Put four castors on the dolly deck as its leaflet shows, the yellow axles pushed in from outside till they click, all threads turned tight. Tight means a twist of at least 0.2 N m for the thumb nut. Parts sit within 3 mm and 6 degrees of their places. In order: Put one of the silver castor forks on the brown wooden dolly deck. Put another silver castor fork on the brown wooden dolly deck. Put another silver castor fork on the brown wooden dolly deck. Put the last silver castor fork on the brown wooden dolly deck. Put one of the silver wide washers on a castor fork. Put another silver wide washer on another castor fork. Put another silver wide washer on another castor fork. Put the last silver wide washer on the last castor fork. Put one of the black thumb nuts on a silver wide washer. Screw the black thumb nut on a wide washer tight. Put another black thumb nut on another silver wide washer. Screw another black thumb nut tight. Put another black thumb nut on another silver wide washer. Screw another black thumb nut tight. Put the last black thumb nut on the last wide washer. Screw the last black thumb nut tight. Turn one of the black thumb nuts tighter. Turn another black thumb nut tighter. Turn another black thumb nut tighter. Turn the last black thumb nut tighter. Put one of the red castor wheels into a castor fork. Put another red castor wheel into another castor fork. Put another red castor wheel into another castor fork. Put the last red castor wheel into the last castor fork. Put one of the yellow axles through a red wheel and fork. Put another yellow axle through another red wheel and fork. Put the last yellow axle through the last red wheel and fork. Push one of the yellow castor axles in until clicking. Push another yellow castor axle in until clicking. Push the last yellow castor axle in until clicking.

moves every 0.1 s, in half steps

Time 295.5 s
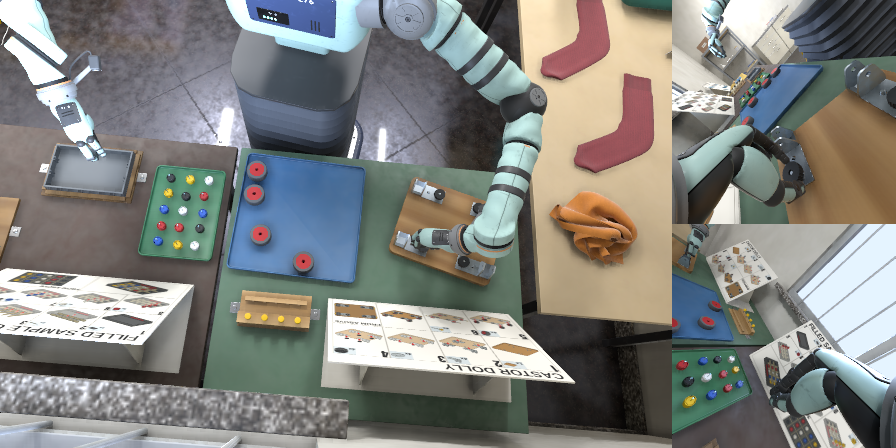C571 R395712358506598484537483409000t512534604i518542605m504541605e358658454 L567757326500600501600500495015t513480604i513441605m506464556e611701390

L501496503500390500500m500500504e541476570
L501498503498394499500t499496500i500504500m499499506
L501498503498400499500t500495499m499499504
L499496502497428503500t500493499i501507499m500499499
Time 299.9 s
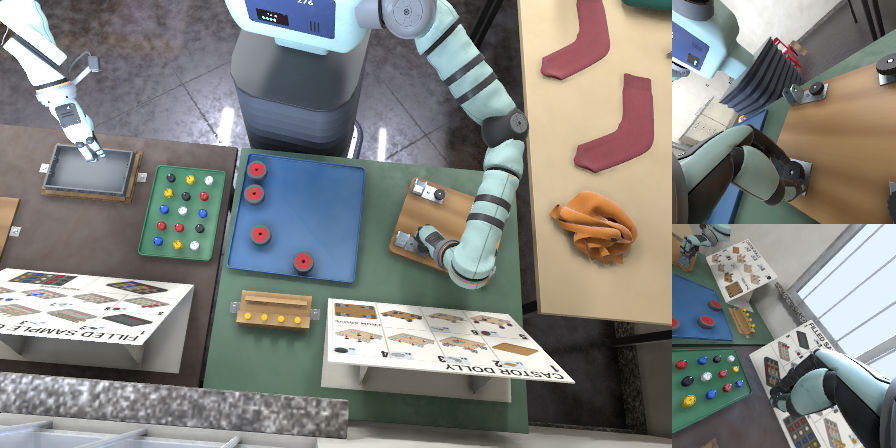C571 R395713358506598484537483409000t512534604i518542605m504541605e358658454 L566757326499600500559501419014t514479605i513443605m505463555e598701373

L502498505501398498500
L503498503498392499500
L502496501498390499500
L500496500500390500500m500500501
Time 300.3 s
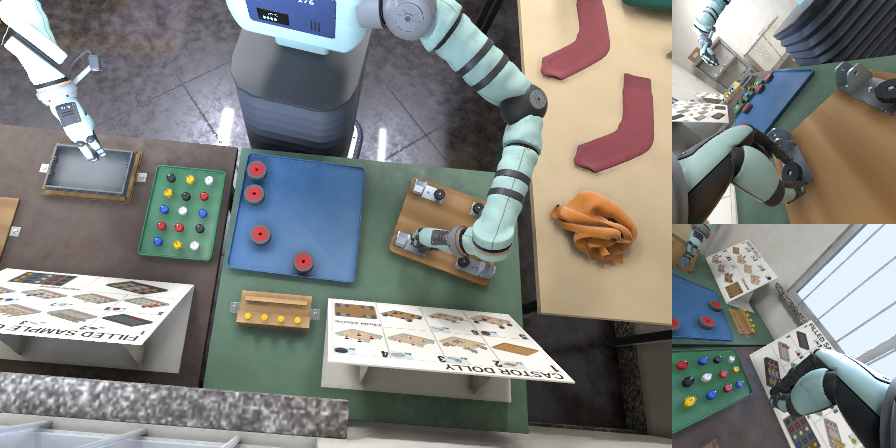C571 R395712358506598484537483409000t512534604i518542605m504541605e358658454 L566757326501600500599499486016t513480604i513440605m505463555e610700388

L502498501500390500500t500501500m500501503
L502498501498392499500t500497500i500503500m500501508
L501496503497400501500i500504500
L499496504497408501500t500498500i500501500m500500504
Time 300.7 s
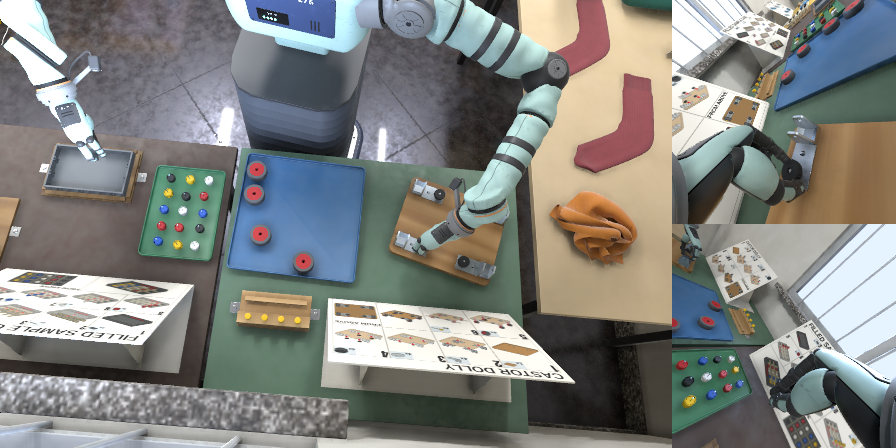C571 R395712358506598484537483409000t512534604i518542605m504541605e358659454 L567757326501600501578498562013t513478604i513441605m505464561e618690399

L497496503497458501500t500496499i500505499m500500499
L499496502499532504500t500495499i500506499m500500497
L502498501499576502500t500493499i500507499
L500496500499596502500t500494499m500500497
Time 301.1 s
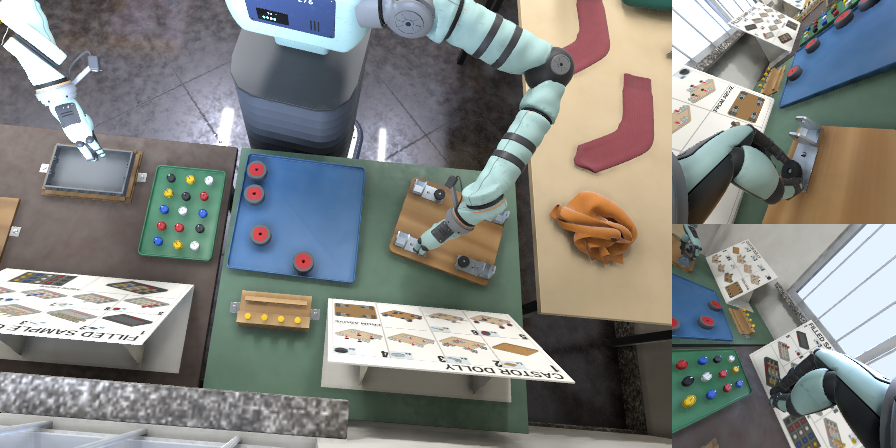C571 R395713358506598484537483409000t512534604i518542605m504541605e358659453 L567757326501600501584499555011t513476604i512442605m506464560e618690398

L499496502499606502500i501507499m500500497
L497496501499608502500
L497496501500608500500m500500497
L499496502499610497500
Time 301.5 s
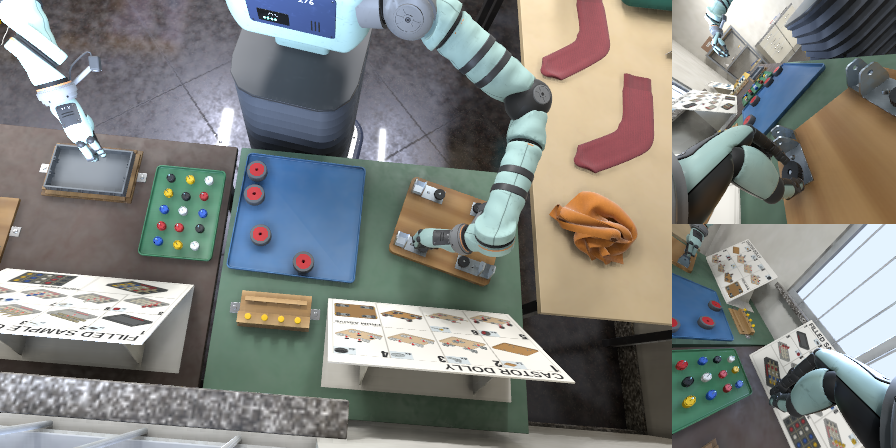C571 R395712358506598484537483409000t512534604i518542605m504541605e358659454 L567757326499600500597501477011t513477605i512443606m506464556e609700386

L499496504499610497500t500495499i501504499m500500499
L499496504501608498500t500498500i500501500m500500501
L499496502501588498500t500500499i500499500
L499496502500508496500t499500500i500498500
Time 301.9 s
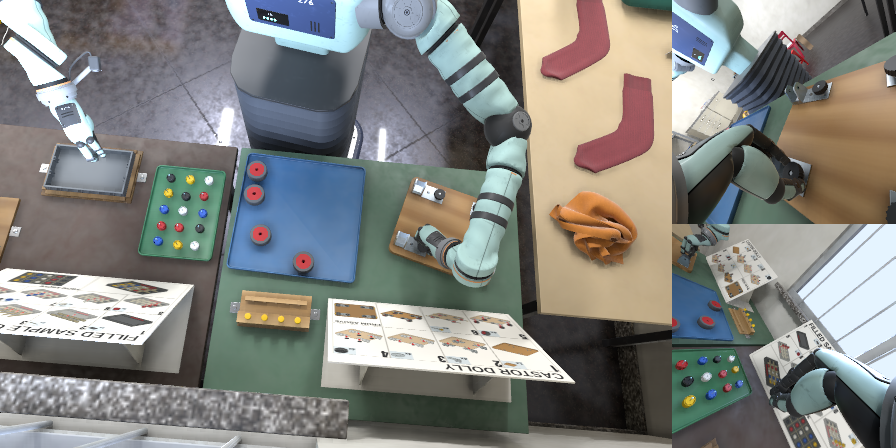C571 R395713358506598484537483409000t512534604i518542605m504541605e358658454 L567757326498600500554501416013t514479605i512443606m506464556e598701372

L499498502500430496500t499501500i500497500m500500501
L501498503501398498500t499502500i500497500
L503496503500390500500i500497500
L503496503500390500500
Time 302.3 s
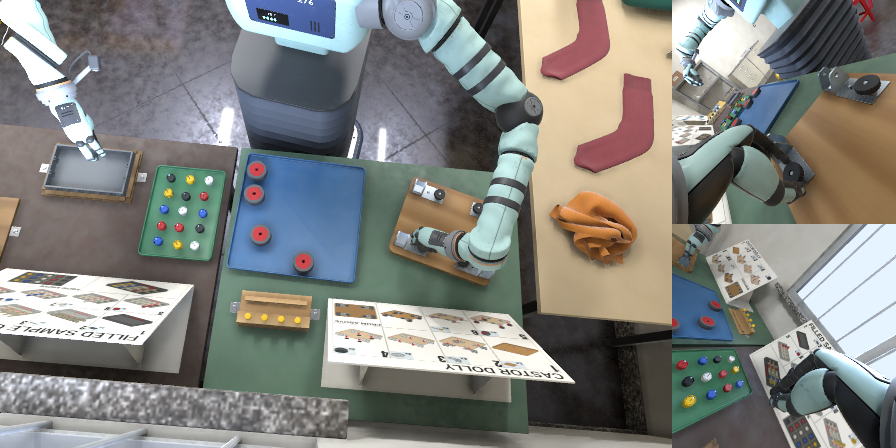C571 R395712358506598484537483409000t512534604i518542605m504541605e358658454 L566757326500600500594500467017t513481605i513440606m506464557e607700383

L502498501500390500500m500500501
L502498501500390500500m500500503
L502498501498394499500t500496500i500504500m500500505
L501496503498402499500t500497499i500503499
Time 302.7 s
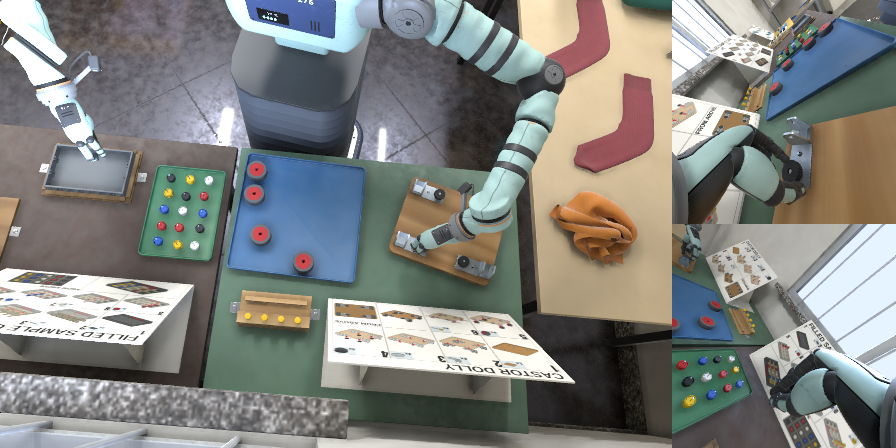C571 R395712358506598484537483409000t512534604i518542605m504541605e358659454 L567758326501600501588498547017t513481605i513440606m506464560e617692397

L499496504497412501500t500493499i501507499m500500501
Lt500499500i500502500m500500501
L499496502497522501500t500496499i500506499m499500500e497512497
L502498501500570500500t501495499i501507499m500500498e490550494
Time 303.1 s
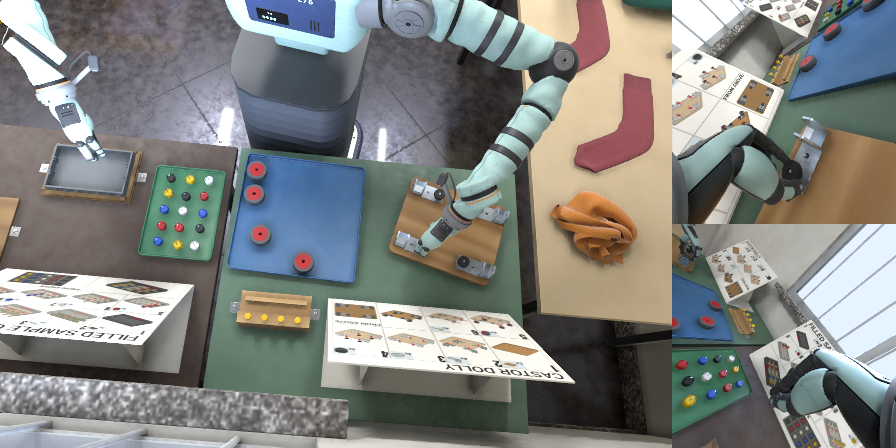C571 R395713358507598484537483409000t512534604i518542605m504541605e358659453 L567757326501600501571499570012t513477604i513442605m505464562e619686399

L499498502499592502500t500494499m500500497
L499496504499604502500i501507498
L499496504499608502500m500500497
L497496501500610500500
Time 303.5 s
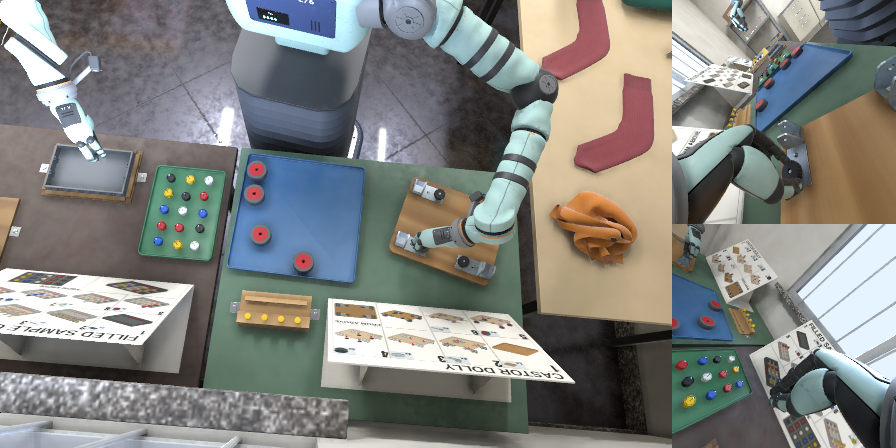C571 R395712358506598484537483409000t512534604i518542605m504541605e358659454 L567757326499600500600501502011t512477604i513443605m506464558e612698391

L497496501501610498500m500500497
L499496504501608498500t501495499i501505499
L499496504501608498500t500498500i500501500m500500501
L499496502499598497500t499500500i500499500
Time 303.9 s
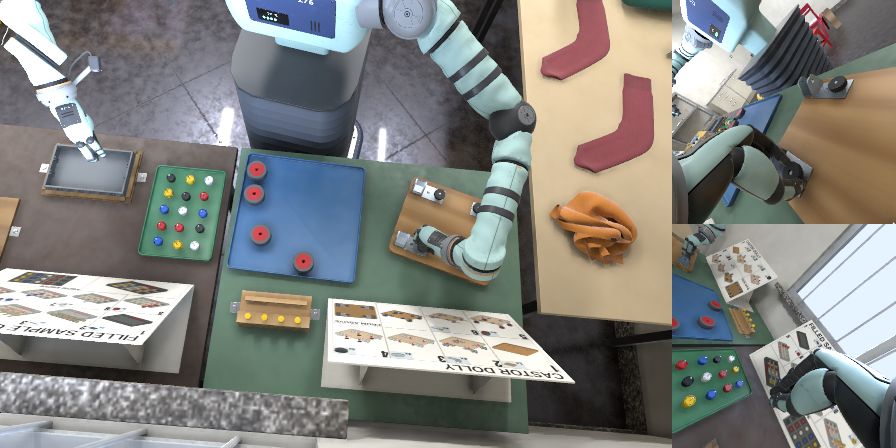C571 R395712358506598484537483409000t512534604i518542605m504541605e358658454 L566757326498600500568501427012t513478605i513444605m506464556e600701375

L499496502500524496500t499500500i500498500
L500498504501440496500t499501500i500498500
L502498505501400498500i500498500
L503498503500392500500t500500499i500499500
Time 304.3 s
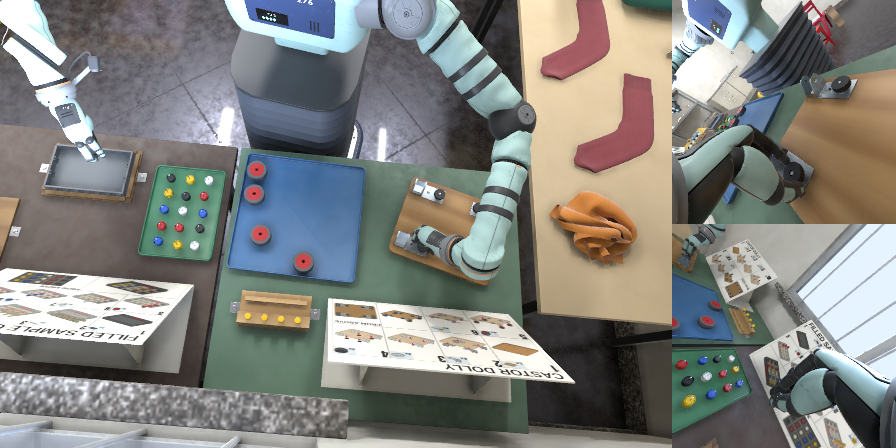C571 R395713358506598484537483409000t512534604i518542605m504541605e358658454 L566757326500600500583500444016t512481605i513441605m506464557e603701379

L504496501500390500500
L502496501500390500500
L502498501500390500500t500501500m500500502
L502498501498390499500t500499500m500500505
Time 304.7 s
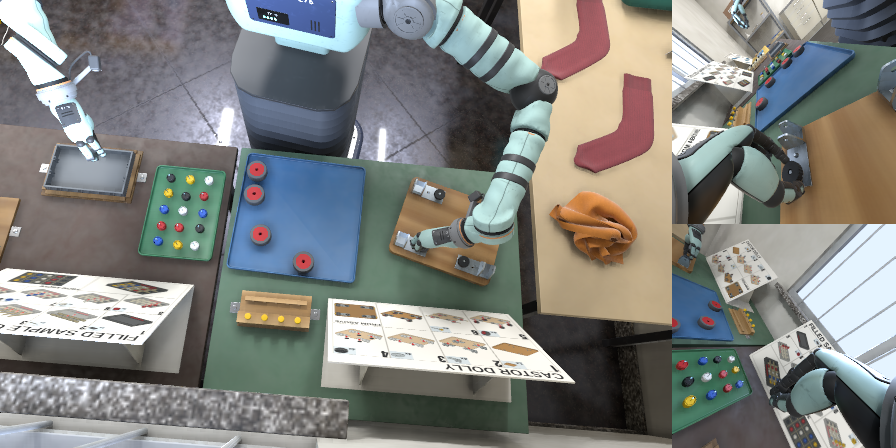C571 R395712358506598484537483409000t512534604i518542605m504541605e358659454 L567757326501600501597499524015t512480604i513441605m506464558e615696394

L501496503498400499500t500496500i500503500
L499496504497410501500t500499500i500501500
L497496503497428503500t501496499i501505499m500499499
L497494503497464503500t501496499i501505499m500500497
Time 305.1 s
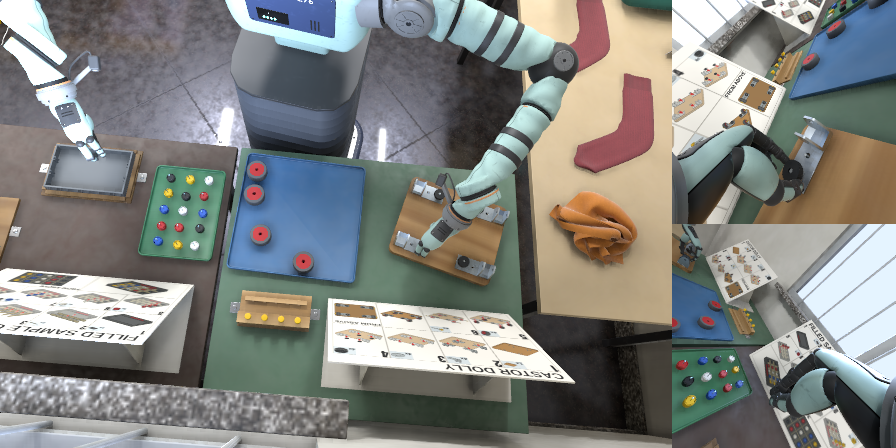C571 R395713358506598484537483409000t512534604i518542605m504541605e358659453 L567757326500600501561499580013t513478604i513442605m506464562e619685399

Lt501495499i501506499
Lm500500497
Lt501495499m500500497
hold
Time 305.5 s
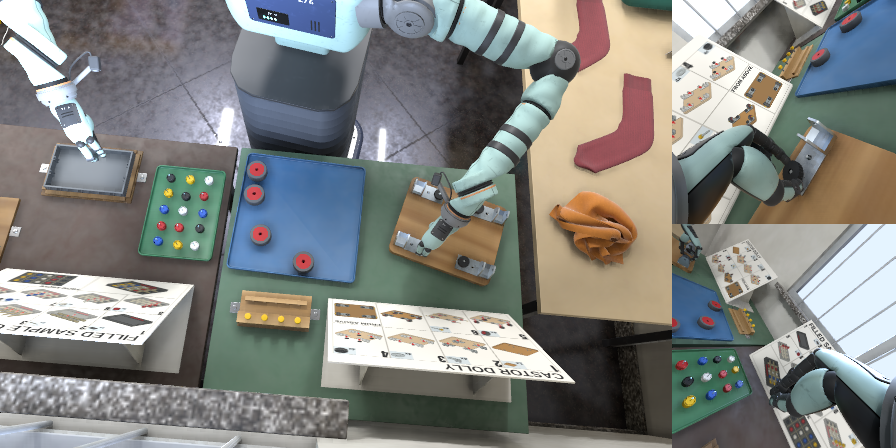C571 R395712358506598484537483409000t512534604i518542605m504541605e358659454 L567757326500600500557500582012t512477604i513443605m506463558e619685400

Li500505499m500500497
Lt501495499
L499496504
hold
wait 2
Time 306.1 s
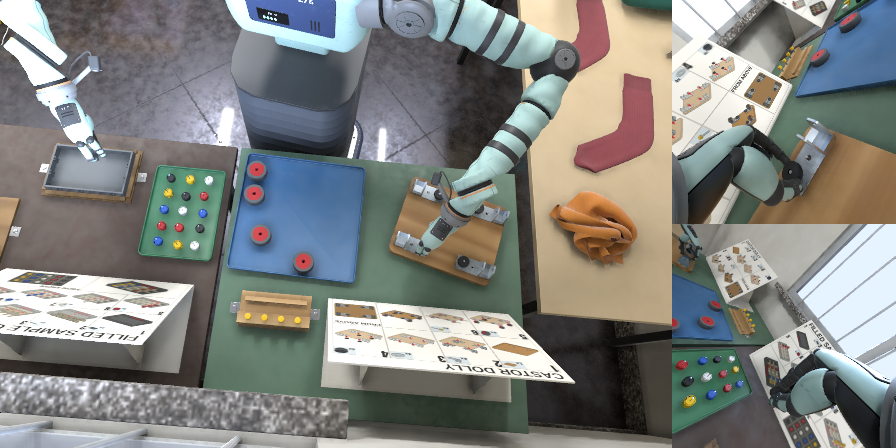C571 R395712358506598484537483409000t512534604i518542605m504541605e358659454 L566757326500600500557500582012t512477604i513443605m506464555e619685400

Le499526508
L499496502e498556521
Le493578529
Le486590531
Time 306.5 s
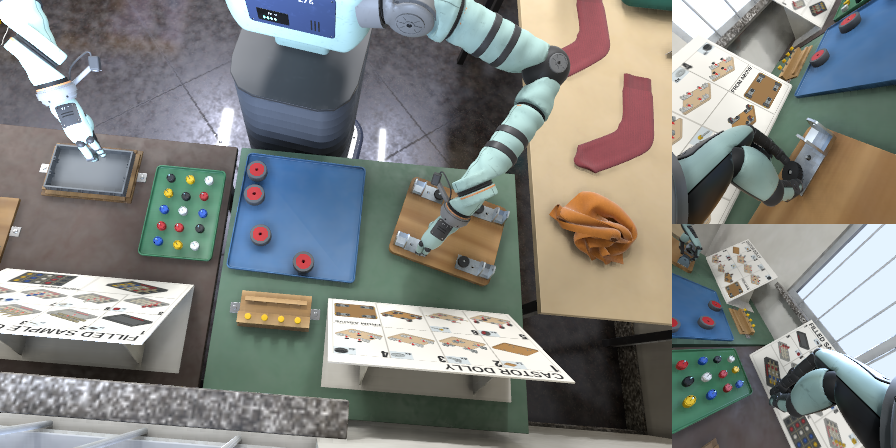C571 R395712358506598484537483409000t512534604i518542605m504541605e358659454 L566757326500600500558500582012t512477604i513443605m506464555e619695404

Le476596529
Le465596525
Le455594521
Lt502494499m500499499e445594515
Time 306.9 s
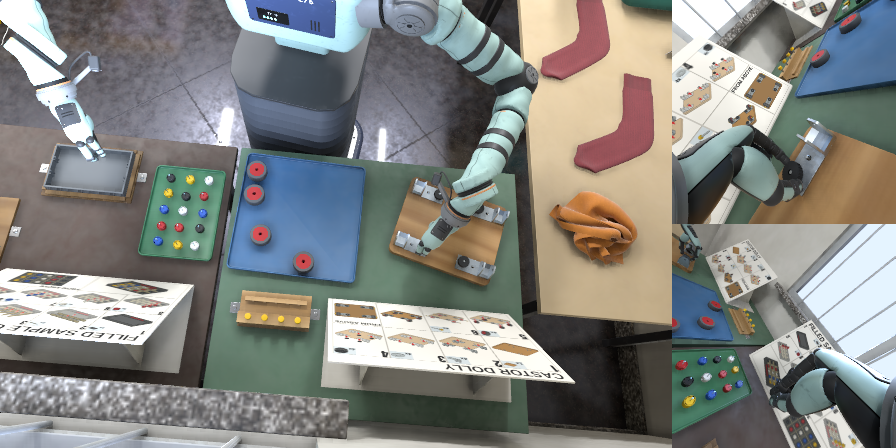C571 R395712358506598484537483409000t512534604i518542605m504541605e358658454 L566757326499600500558500582012t512477604i513443605m506464555e612716410

Le454568508
hold
hold
hold
L499498502
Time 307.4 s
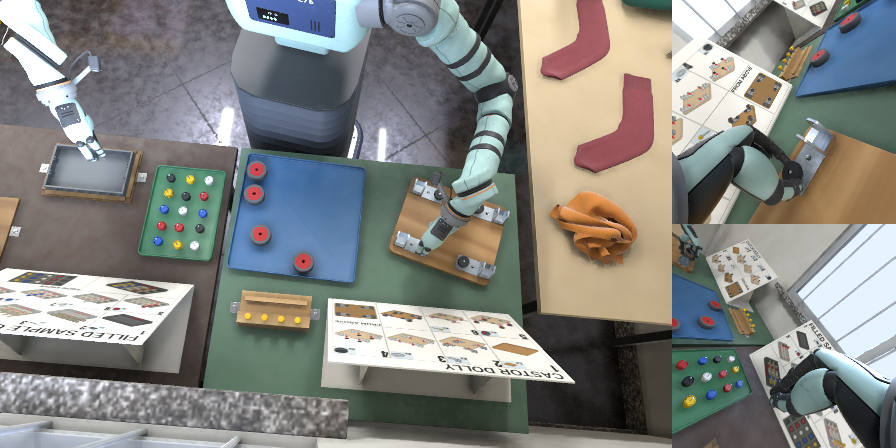C571 R395712358506598484537483409000t512534604i518542605m504541605e358659453 L566757326500600500558500582012t512477604i513443605m506463554e606724411

L499498502500506500500
L499498502500546500500e504488478
L502500501500586500500
L502498501500604500500e496474434
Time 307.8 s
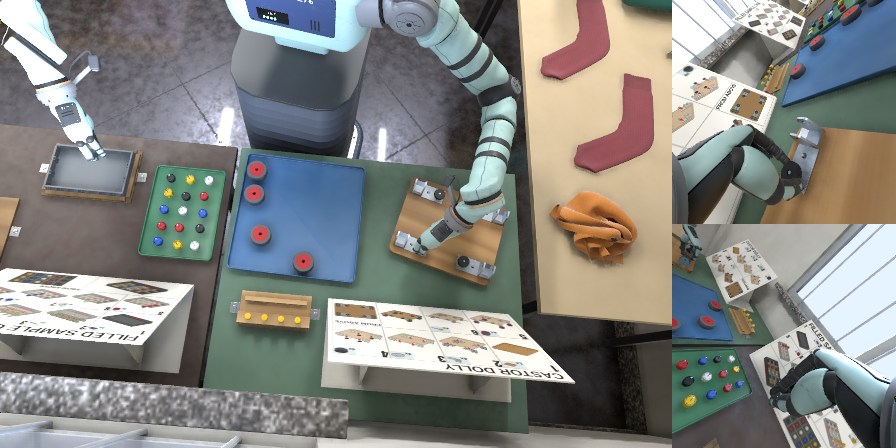C571 R395712358506598484537483409000t512534604i518542605m504541605e358659453 L566758326500600500582500558012t514477604i513443605m506463554e607721406

L500496500500608500500
L500498500499608502500
L499498502500608500500
L499496502501608498500e462472412
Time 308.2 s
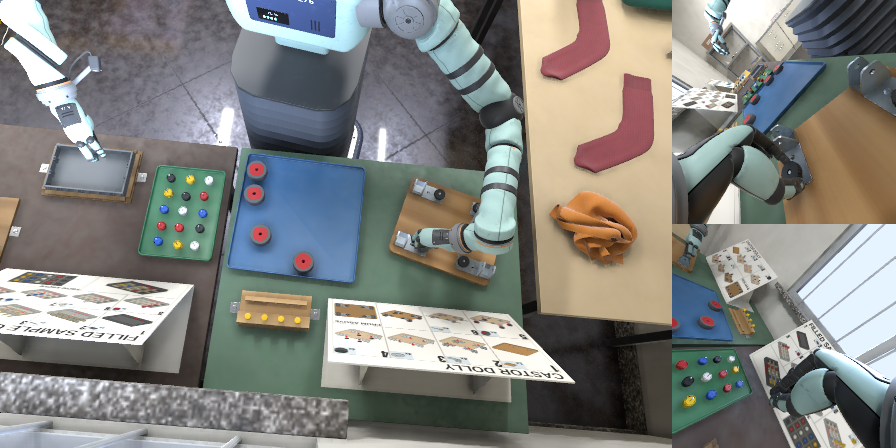C571 R395712358506598484537483409000t512534604i518542605m504541605e358659453 L567758326500600499598500478012t514477604i513443605m506463554e603715389

L499496502501608498500t499496499
L497498501501610498500t500498500i500501500
L497496501501594498500t500501500i500499500e469456436
L499496502501516498500i500498500e503470482
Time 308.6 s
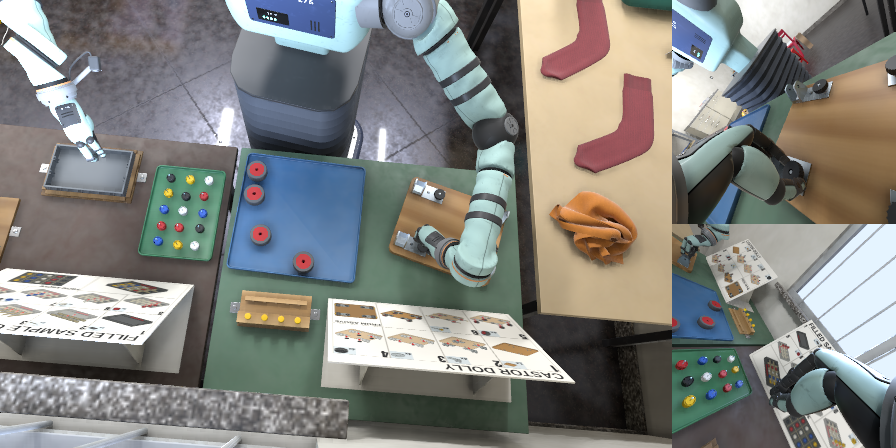C571 R395713358506598484537483409000t512534604i518542605m504541605e358658454 L566758326499600500553500415013t515479604i513443605m506463554e595707374

L500496504501434498500t499501500i500498500
L502498505500398500500e539524560
L503498503500390500500i500501500
L501498503500390500500t501498499i500501500
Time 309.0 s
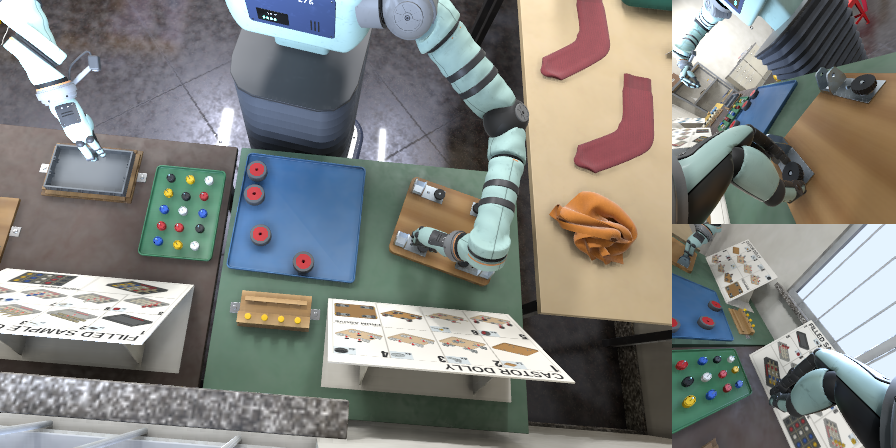C571 R395712358506598484537483409000t512534604i518542605m504541605e358658454 L566758326501600500593500464016t514480605i513441605m506463554e604709385

L501498503500390500500
L502498501499390502500t500499500e536512583
L500496500497390501500t498499501i500499501m500501508
L501496503497388501500t498500500i500501500e523502567
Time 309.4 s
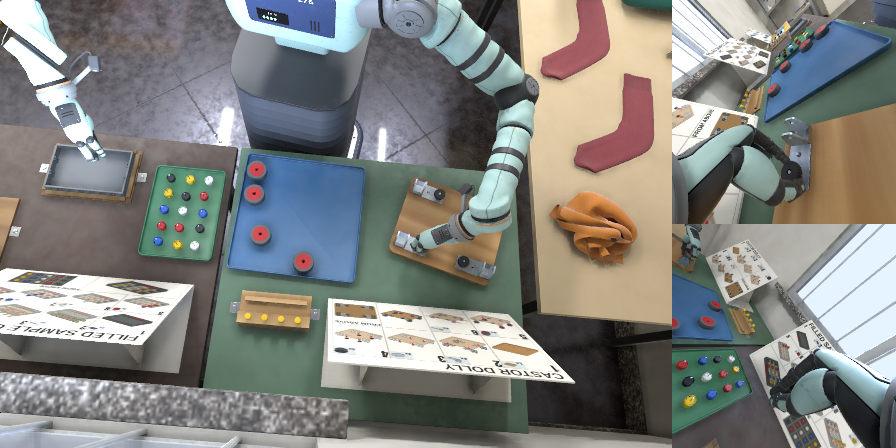C571 R395713358507598484537483409000t512534604i518542605m504541605e358659454 L566758326501600501589499545014t514479604i513442605m506463556e612711402

L501496503497404501500t499494499i501506499m500500505
L499496502497484501500t500493498i501508498m500500498
L499496502499566502500m500500497e491498468
L500496500499600502500m500500497
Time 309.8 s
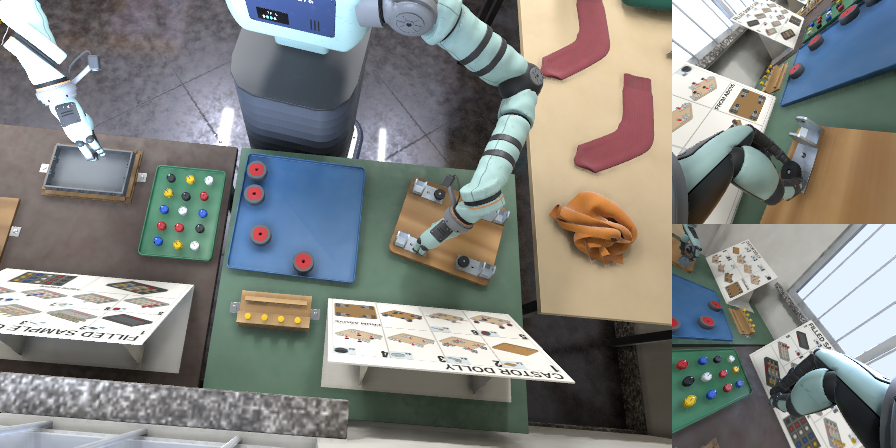C571 R395712358506598484537483409000t512534604i518542605m504541605e358659453 L566758326501600501582499557011t513476604i513443605m506464559e613710404

L500496500499606502500m500500497
L499496502500608500500
L499496502500610500500t499495499m500500498
L499494502500610500500
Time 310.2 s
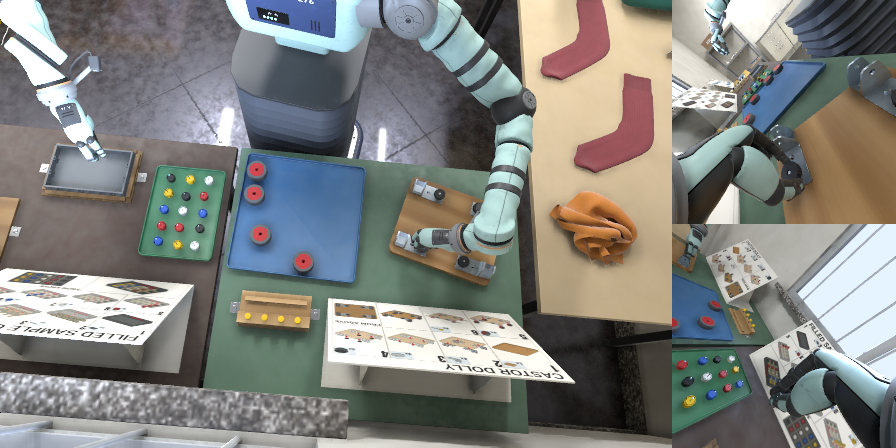C571 R395712358506598484537483409000t512534604i518542605m504541605e358659453 L567758326500600500598500478011t514477604i513444605m506464556e606709388

L499496502500608500500t499496499i500504499
L499496502501608498500t500498500i500501500
L499496502499594497500t500500499i500499500m500500501
L497496501499516497500t500501500i500498500
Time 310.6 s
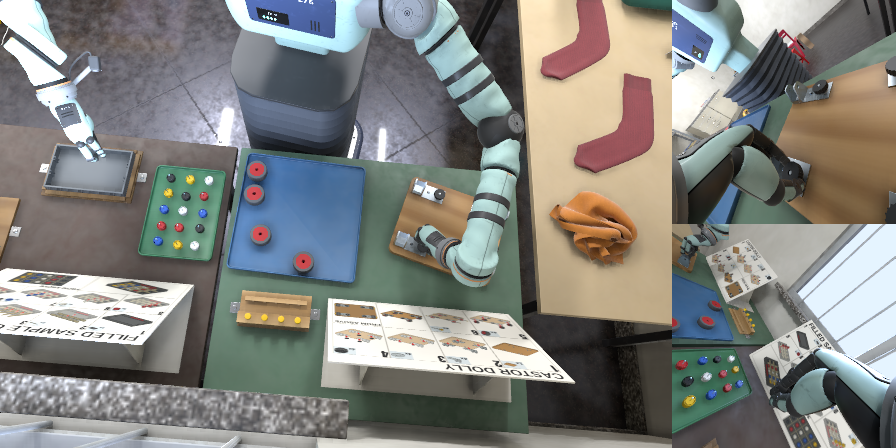C571 R395713358506598484537483409000t512534604i518542605m504541605e358658454 L567758326499600500554501416013t514479604i512443605m506463555e596705373

L499496502501434496500
L503496503501400498500
L503498503500392500500
L501498503500390500500
